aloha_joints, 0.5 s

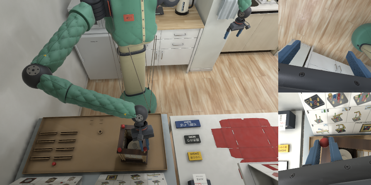R joints 84 38 -105 102 44 -63 -98, 871 -131 307, 57 -2 -82, -4 -100 0, 21. L joints 26 127 -91 114 115 -28 -29, 149 847 317, 0 0 -100, 0 -100 0, 110. Torso joints 946. Base. Camera 1086 -187 1146, -56 11 -82, 24 97 -3
[0.449, 2.218, -1.586, 1.992, 2.012, -0.484, -0.501, 1.00, 1.458, 0.663, -1.829, 1.772, 0.768, -1.096, -1.708, 0.19, 0.946, 0.000, 0.000, 0.000]

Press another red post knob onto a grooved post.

[0.449, 2.219, -1.586, 1.993, 2.012, -0.483, -0.501, 1.00, 1.444, 0.674, -1.841, 1.759, 0.736, -1.035, -1.753, 0.00, 0.946, 0.000, 0.000, 0.000]
